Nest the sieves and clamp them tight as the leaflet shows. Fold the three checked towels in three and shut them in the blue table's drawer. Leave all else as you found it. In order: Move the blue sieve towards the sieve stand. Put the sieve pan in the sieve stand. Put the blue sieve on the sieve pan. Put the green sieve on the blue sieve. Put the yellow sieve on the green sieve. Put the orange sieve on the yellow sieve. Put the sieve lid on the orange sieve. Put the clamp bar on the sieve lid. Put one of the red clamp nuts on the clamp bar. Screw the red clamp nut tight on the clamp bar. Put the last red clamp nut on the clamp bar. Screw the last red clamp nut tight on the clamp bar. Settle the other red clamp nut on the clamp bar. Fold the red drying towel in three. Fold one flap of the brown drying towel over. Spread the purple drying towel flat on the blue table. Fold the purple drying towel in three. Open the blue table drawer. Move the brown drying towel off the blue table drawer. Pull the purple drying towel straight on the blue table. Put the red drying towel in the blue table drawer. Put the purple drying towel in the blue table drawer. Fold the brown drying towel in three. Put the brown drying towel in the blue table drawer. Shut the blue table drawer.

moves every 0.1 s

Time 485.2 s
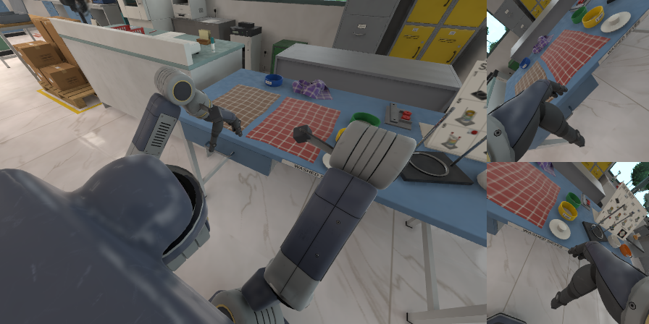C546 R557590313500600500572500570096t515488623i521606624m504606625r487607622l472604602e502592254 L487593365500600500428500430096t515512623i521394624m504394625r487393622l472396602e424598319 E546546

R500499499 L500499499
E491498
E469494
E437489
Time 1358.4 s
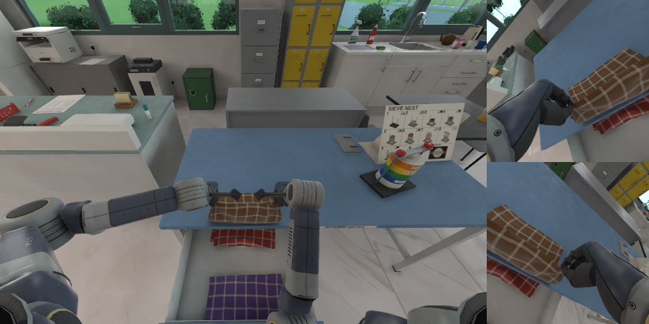C544 R534640340500600493500507600000t518551620i524558626m504550623r487549622l472551609e526631255 L474640340500600494501494400000t517450620i521441627m505448624r487450621l472449610e399587293 E500544

R501503518489500500500 L501503517489500500500e509492512
R501504518490500500500 L501504517490500500500e510494512
R500505517491500500500 L500505517490500500500
R500505517492500500500 L500506517491500500500
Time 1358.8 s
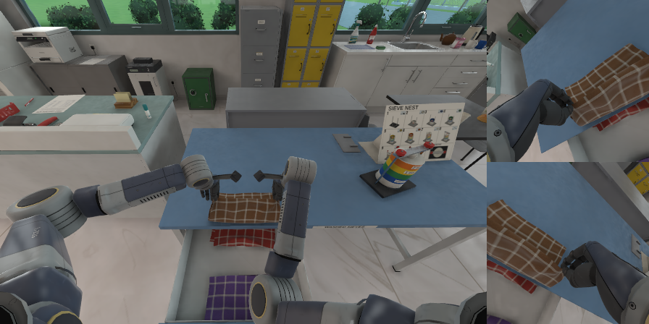C544 R534642347500598479500521598000t518551620i525558626m504550623r487549622l472551609e518623269 L474642347500598479501479402000t517450620i521441627m505448624r487450621l472449610e403584298 E500544

R501507517493500500500 L501507517493500500500
R501509517493500500500 L501508517493500500500
R500509517494500500500m501494497 L500509517493500500500
R500509516494500500500 L500510516494500500500
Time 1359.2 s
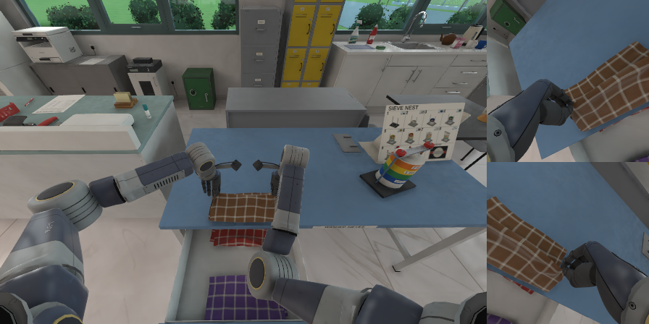C544 R534646355500594466499534594000t518551620i525558626m504550623r487549622l472551609e518617279 L474646355500594466500466406000t517450620i521441627m505448624r487450621l472449610e409584302 E500544

R501510515495500500500 L500510515495500500500
R501511514496500500500 L500510514496500500500
R500511513497500500500 L501511513497500500500
R500511512498500500500 L501511512498500500500e514500507
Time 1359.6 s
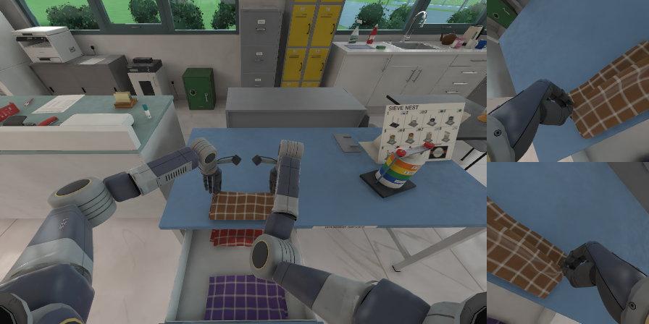C544 R534651362500591459499541591000t518551620i525558626m505550623r487549622l472551609e520613286 L474650361500591459500459409000t517449620i521441627m505448624r487450621l472449610e415585305 E500544

R501511511498500500500 L500511511498500500500
R501511510498500500500 L500511511
R500511510 L501512509499500500500
R500511508 L500511508
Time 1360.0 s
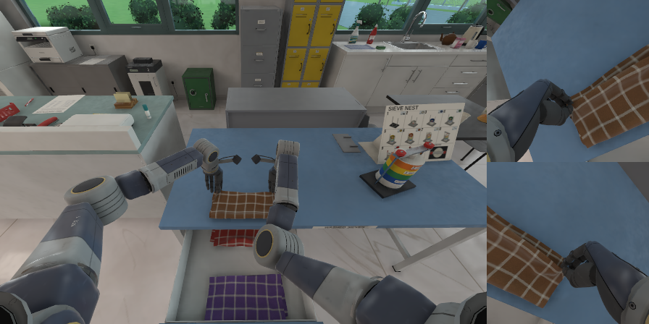C544 R534656367500590456499544590000t518551620i525558626m505551624r487549622l472551609e522610290 L474656366500590457500457410000t517449620i521441627m505448624r487450621l472449610e420587307 E500544

R500511506500500500500 L500510507
R500509505 L500509505500500501500
R500508504 L501508503
R501506503 L500505502
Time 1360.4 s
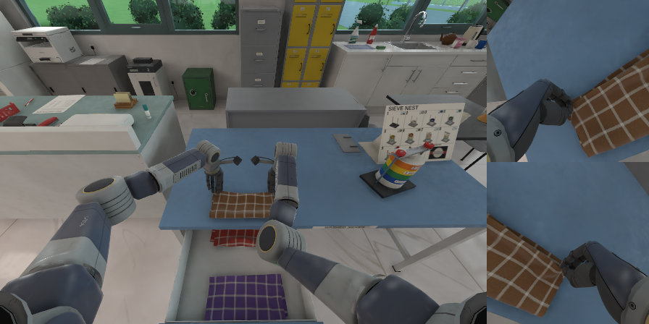C544 R533661370500590456499544590000t518551620i525558626m505551624r487549622l473551609e524609292 L474661369500590456500456410000t517449620i521441627m505448624r487450621l472449610e424588308 E500544

R501503501 L500503501
hold
hold
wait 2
R500500499
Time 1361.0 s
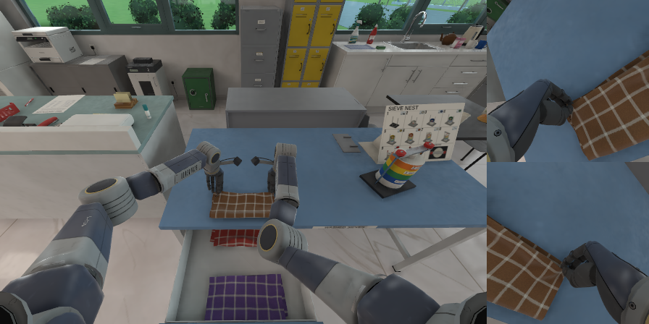C544 R533662370500590456499544590000t518551620i525558626m505550624r487549622l472551609e524609293 L474662370500590456500456410000t517449620i521441627m505448624r487450621l472449610e424589308 E500544

L500500500
R501500500
R501500500 L501500500t503476485
R500500500t500516491i495481492m499497498r500502500l500502500 L501500500t501484491i498521492m500505498r500499500l500498500
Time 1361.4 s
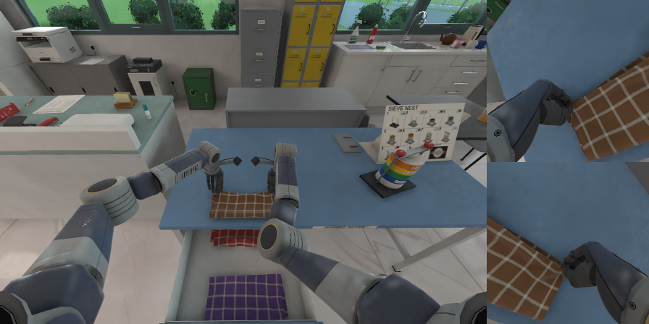C544 R534662370500590456499544590000t518551620i525558626m505550623r487549622l473551609e524609293 L474662370500590456501456410000t517449620i521441627m505448624r487450621l472449610e425589308 E500544

R500501500t498498500i496492497m499504500r500507500l500505500 L501500500t499501500i499509496m500498500r500494500l500494500
Rt497486504i497499499m499508502r500508500l500508500 L500500500t498514504i500502499m500494502r500492500l499490500
Rt498483505i498500499m500509503r500508500l500505500 Lt498516504i501501498m500492502r500492500l500493500
Rl500505500 Lt497517504i500502498m500493501
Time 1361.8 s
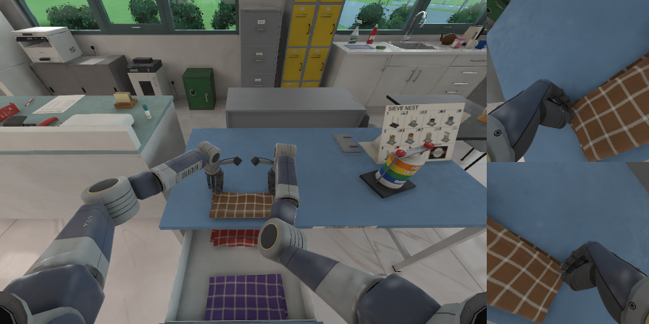C544 R533662371500590456499544590006t515537624i521558625m504558625r487558621l473558609e525609293 L474662371500590456500456410006t515463624i521442625m504442625r487442621l472440610e425589308 E500544

Rt500495501m500502500 Lt499507501m500497500
Lt500501500m499500500
Rt500497500i500503500m500503500r500503500l500504500 Lt501501500i500497501m500498500r500497500l500496500
Rt500497500 Lm500498500
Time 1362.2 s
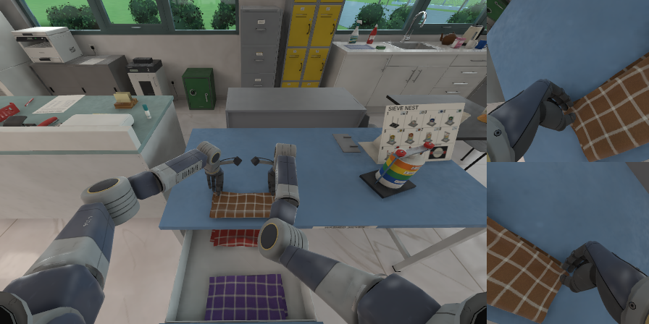C544 R533662371500590456499544590012t515533625i521560625m504561625r487561621l473563609e525609293 L474662371500590456500456410012t515467624i521440625m504439625r487439621l473437610e425589308 E500544

Rm500502500 Lt500502500
Li500499500
R500499500t500497500i500504500m500503500r500503500l500503500 Lt500504500i500496500m500497500r500497500l500497500
Lt500503500
R501499499
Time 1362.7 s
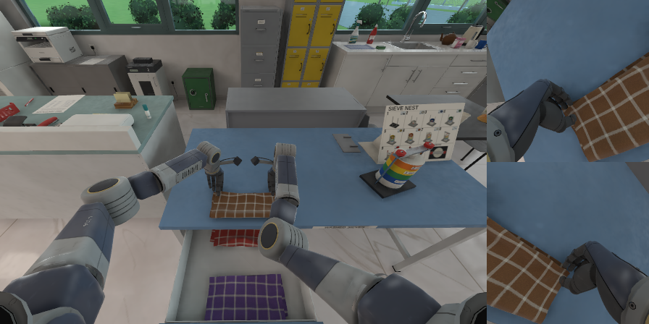C544 R533662371500590456499544590019t515530624i521564625m504564625r487564621l472566609e525609293 L474662371500590456500456410020t515471624i521436626m504436625r487436621l473433610e425589308 E500544

Rr500501500 Lm500499500
Rt500496500i500503500m500503500r500504500l500504500 Lt500503500i500497500m500496500r500496500l500497500
hold
R500499499 Lt500503500
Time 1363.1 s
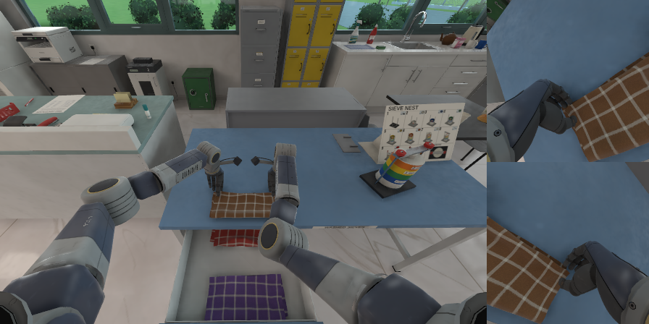C544 R533662371500590456499544590027t515526625i521568625m504568625r487569622l472571609e525609293 L474662371500590456500456410027t515474624i521432626m504432625r487431621l473430610e425589308 E500544

Rm500501500
Rt500497500i500503500m500503500r500503500l500503500 Lt500503500i500497500m500497500r500497500l500497500
R501498499 L500497500t500503500
R501496500501500500500t500497500i500503500m500503500r500503500l500503500 L500496500501500500500t500504500i500497500m500497500r500497500l500496500
R500493501502500500500t500498500i500503500m500503500r500502500l500502500 L501493500502500500500i500498500m500498500r500498500
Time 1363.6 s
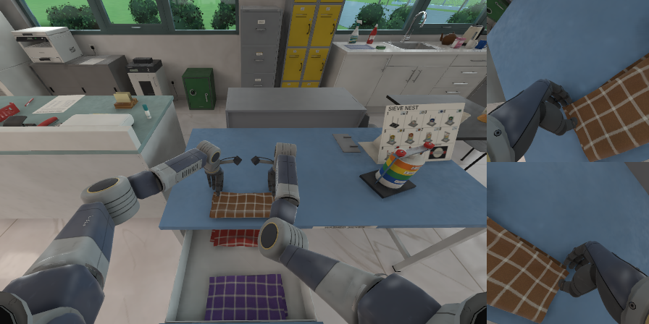C544 R534662371500590457499543590033t515523624i521571625m504571626r487572622l472574609e525609293 L474661371500590457500457410033t515477624i521429626m504429625r487428621l473427610e425588308 E500544

R500491501503500500500t500497500i500503500m500503500r500503500l500503500 L500491501503500500500t500503500i500497500m500497500r500497500l500497500
R500489501504500500500 L500488501504500500500
R500487501505500500500t501496500i500503500m500503500r500503500l500503500 L500487501505500500500t500503500i500496500m500497500r500497500l500497500
R500486501507500500500t501496500i500503500m500504500r500503500l500503500e493501496 L500486501506500500500t500504500m500497500r500497500l500496500e491493499
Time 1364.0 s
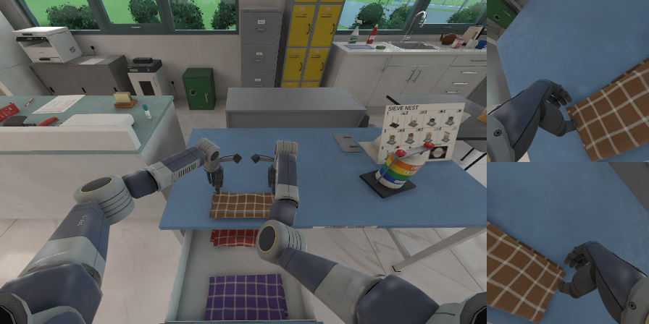C544 R533657372500592462500538592039t515520624i521574625m504574626r487575622l472577610e523609292 L474657372500593462500462407039t515480624i521426626m504426625r487425621l473424610e422587308 E500544

R501485501509500500500i500503500r500503500l500503500 L500485501508500500500i500497500m500497500r500497500
R501485501511500500500t500495500i500505500m500505500r500505500l500505500 L500484501512500500500t500506500i500495500m500495500r500495500l500495499
R501484501513500500500t500497500i500503500m500503500r500503500l500503500 L500484501514500500500t501503500i500497500m500497500r500497500l500497499
R501484500515500500500t500492500i500507500m500507500r500507500l500506500 L500484501515500500500t501507500i500493500m500493500r500493500l500495500
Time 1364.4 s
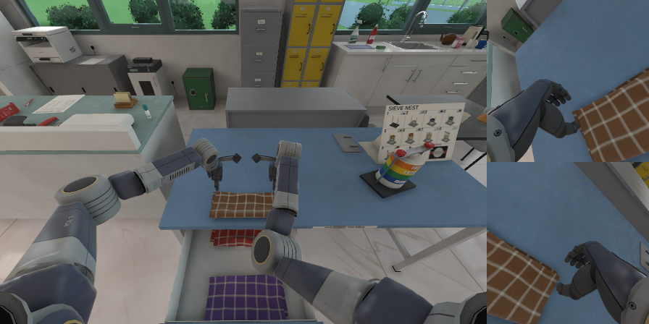C544 R534651374500597478500522597049t515515624i521579625m504579626r487580622l472582610e520613286 L474651374500598478500478402050t515486624i521421626m504421625r487420621l473418609e416585306 E500544

R501484500515500500500t500497500i500503500m500503500r500503500l500503500 L500484500515500500500t500503500i500497500m500497500r500497500
R501486500514500500500t500492500i500508500m500507500r500508500l501505500 L501486500514500499500t500508500i500492500m500492500r500492500l500495500e488497494
R500488500512500501500t500497500i500503500m500503500r500503500l500503500 L501488500512500500500t500503500i500497500m500497500r500497500
R500491500509500501500t500494500i500505500m500505500r500505500l501503499 L500491500509500500500t500506500i500495500m500495500r500495500l500497500
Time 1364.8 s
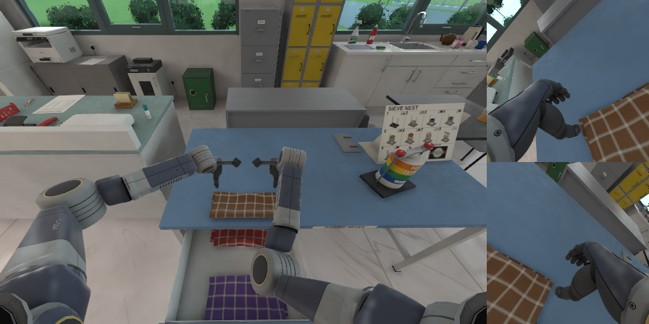C544 R534645376500600499499501600064t515508625i521586625m504586626r487587622l472588609e520618279 L474645375500600499500499400064t515492624i521414626m504414625r487413622l473412609e410584303 E500544

R501494500505500500500i500503500l500503499 L500494499505500500500
R501497499502500500500 L501497499502500500500t500503500l500498500
Ll500498499
hold
